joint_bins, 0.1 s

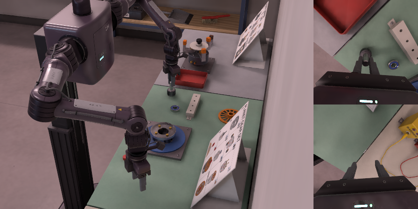R joints 105 74 -121 103 -73 0 -107, 422 -399 195, 0 0 -100, 71 -71 0, 56. L joints 87 91 -126 110 -52 -12 -31, 296 439 80, 0 0 -100, 70 -71 0, 19. Torso joints 907. Base. Camera 829 -1369 1289, -26 77 -58, 95 31 -2

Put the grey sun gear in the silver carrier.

128 128 128 128 128 128 128 129 131 133 133 134 119 127 129 21 128 128 128 128
